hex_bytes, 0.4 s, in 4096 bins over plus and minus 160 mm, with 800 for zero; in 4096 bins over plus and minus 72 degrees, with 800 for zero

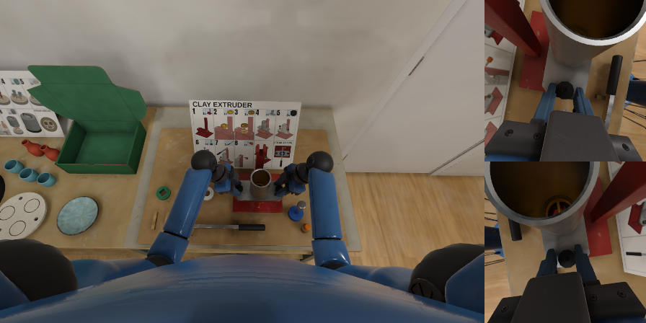R 136 817 328, -42 91 1, 1 0 100, 32. L -19 816 330, 42 91 0, 0 0 -100, 32. Base. Camera 940, 0 88 48, 100 0 0

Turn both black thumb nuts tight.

75686B7B4800800800AA08AD7A284F800800800A9F7F77F97FD
